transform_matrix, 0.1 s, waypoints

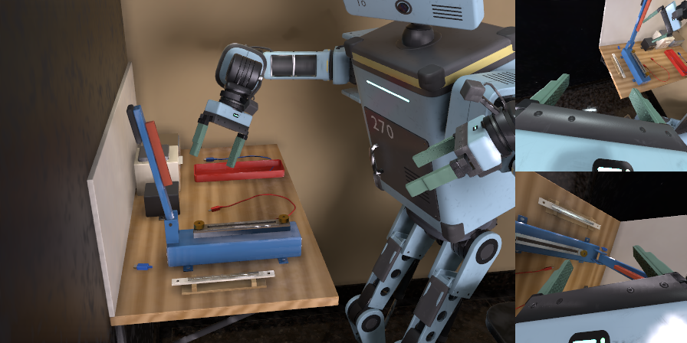R 538 -90 291, 46 23 -86, 81 29 51, 110. L 349 397 430, 62 -52 -59, -67 -75 -4, 110. Base. Camera 875 1023 811, -33 -84 -44, -93 38 -1
right matrix: -0.369 0.806 0.463 0.538 0.928 0.294 0.227 -0.090 0.047 0.514 -0.857 0.291; gripper: 0.110
left matrix: 0.419 -0.665 0.618 0.349 -0.420 -0.746 -0.518 0.397 0.805 -0.042 -0.592 0.430; gripper: 0.110
base: 0.000 0.000 0.000

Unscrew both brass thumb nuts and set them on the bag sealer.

right matrix: -0.576 0.699 0.425 0.516 0.800 0.588 0.118 -0.131 -0.167 0.408 -0.898 0.229
left matrix: 0.423 -0.664 0.616 0.348 -0.420 -0.747 -0.516 0.398 0.803 -0.040 -0.595 0.432
base: -0.001 0.000 0.000
